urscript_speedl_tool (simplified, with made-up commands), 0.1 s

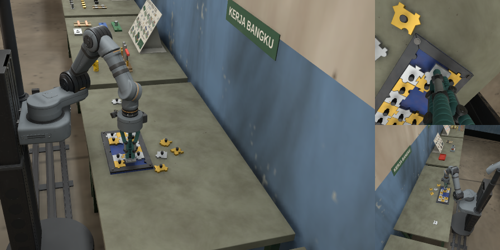R -175 1024 1430, -1 100 1, 10 1 -99, 12. Base. Camera 1074, 3 52 86, 100 -6 0

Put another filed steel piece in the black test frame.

speedl(in_tool([0.000, 0.001, 0.042, 0.00, 0.00, 0.00]), a=5)
rq_move(255)
set_base([0.000, 0.000, 0.00])
